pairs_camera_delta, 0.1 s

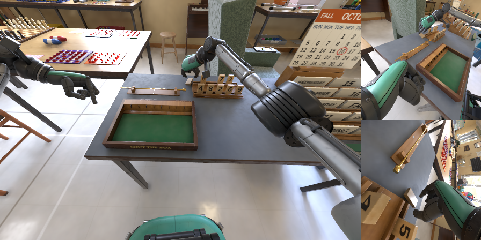R 55 -240 654, 16 17 97, -98 -11 18, 23, tips 15 20 125, 15 73 125, 6 43 74, -10 41 66, -22 39 59. L -316 -68 437, 50 83 24, -58 53 -62, 0, tips 21 -44 81, 18 -48 125, 6 -43 74, -10 -40 66, -22 -39 60. Base. Head -5 33. Camera 387, 3 -63 -77

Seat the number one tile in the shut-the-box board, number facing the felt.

R: position x=-2 y=+8 z=+10 rotation rx=+0.2 ry=+0.6 rz=+0.2 grip=+1 thumb thumb_x=+0 thumb_y=+0 thumb_z=+0 index index_x=+0 index_y=+0 index_z=+0 middle middle_x=+0 middle_y=+0 middle_z=+0 ring ring_x=+0 ring_y=+0 ring_z=+0 little little_x=+0 little_y=+0 little_z=+0 | L: position x=+0 y=+0 z=+0 thumb thumb_x=+0 thumb_y=+0 thumb_z=+0 index index_x=+0 index_y=+0 index_z=+0 middle middle_x=+0 middle_y=+0 middle_z=+0 ring ring_x=+0 ring_y=+0 ring_z=+0 little little_x=+0 little_y=+0 little_z=+0 | base forward=+0 left=+0 turn_left=+0.0
